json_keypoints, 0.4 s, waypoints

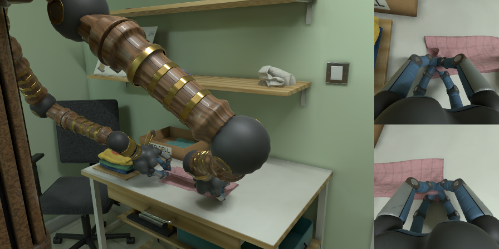R 585 -284 42, 74 15 -65, -43 -65 -63, 5, tips 0 -13 175, 9 -2 172, -1 11 173, -11 1 173. L 586 -7 44, 73 -16 -66, 43 -65 63, 3, tips 0 12 175, 10 2 174, 1 -11 176, -10 -2 174. Base. Camera -358 -874 617, 76 59 -28, 61 -79 -4
{"right": {"points": [496.1, -301.8, 120.7, 590.4, -275.6, 50.2, 579.9, -291.6, 34.5], "thumb": [0.0, -13.3, 174.7], "index": [8.7, -2.0, 172.4], "middle": [-1.4, 11.1, 172.6], "ring": [-10.8, 0.7, 172.9]}, "left": {"points": [497.7, 11.7, 123.2, 590.6, -14.5, 51.0, 580.9, 0.3, 36.7], "thumb": [0.0, 11.6, 175.3], "index": [9.8, 2.3, 174.3], "middle": [1.0, -10.8, 175.6], "ring": [-9.6, -1.8, 174.5]}, "base": [0.0, 0.0, 0.000]}

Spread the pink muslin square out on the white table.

{"right": {"points": [485.4, -302.3, 114.6, 578.7, -277.5, 42.6, 570.2, -290.5, 29.9], "thumb": [0.0, 0.9, 165.2], "index": [-11.9, -0.1, 157.6], "middle": [-0.4, -8.7, 159.2], "ring": [10.5, -0.5, 158.2]}, "left": {"points": [487.6, 12.1, 117.5, 579.8, -13.1, 44.3, 571.3, -0.1, 31.8], "thumb": [0.0, -4.1, 164.1], "index": [-13.7, -0.2, 157.4], "middle": [-0.2, 15.8, 156.0], "ring": [14.1, 0.5, 156.6]}, "base": [0.0, -0.1, 0.000]}
